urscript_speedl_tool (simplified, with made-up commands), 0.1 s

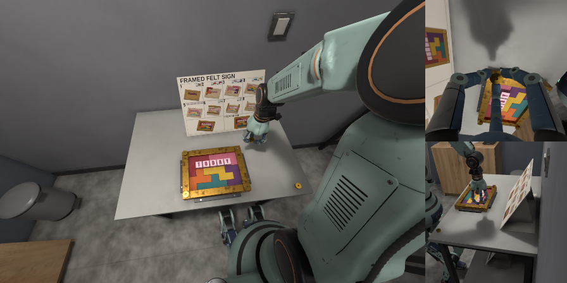R 181 547 356, 0 100 1, -15 1 -99, 22, tips 0 -18 146, 16 9 146, -17 10 146. Base. Camera 656, 0 85 53, 100 0 0

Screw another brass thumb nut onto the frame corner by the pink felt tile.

speedl(in_tool([-0.149, 0.035, 0.053, 0.04, 0.00, -0.33]), a=5)
rq_move(242)
set_thumb([0.000, 0.000, 0.000])
set_index([0.000, 0.000, 0.000])
set_middle([0.000, 0.000, 0.000])
set_base([0.000, 0.000, 0.00])
